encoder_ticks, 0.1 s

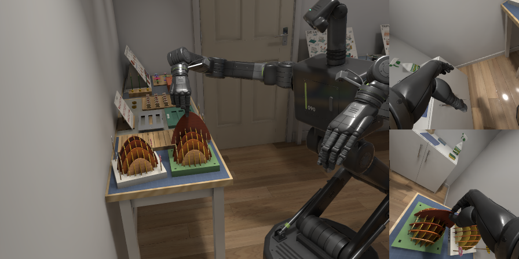R joints 100 60 -71 92 114 -72 -30, 531 -242 212, 5 11 -99, 45 88 12, 0, tips 15 40 124, 17 52 125, 6 45 63, -10 43 56, -22 42 51. L joints 108 81 -64 134 85 -92 53, 384 301 230, 0 0 -100, -100 0 0, 96, tips 15 12 123, 21 -106 124, 4 -106 125, -13 -107 122, -28 -104 102. Torso joints 189. Base. Camera 1027 755 629, -43 -81 -40, -87 49 -5
3184,2730,1240,3091,3340,1233,1704,0,15,40,124,17,52,125,6,45,63,-10,43,56,-22,42,51,3274,2965,1316,3575,3020,1005,2646,96,15,12,123,21,-106,124,4,-106,125,-13,-107,122,-28,-104,102,189,0,0,2048

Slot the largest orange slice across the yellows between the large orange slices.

3179,2732,1239,3094,3338,1237,1701,0,18,53,119,18,39,120,6,45,63,-11,43,56,-22,42,50,3274,2965,1316,3575,3020,1005,2646,96,15,12,123,21,-106,124,4,-106,125,-13,-107,122,-28,-104,102,189,0,0,2048
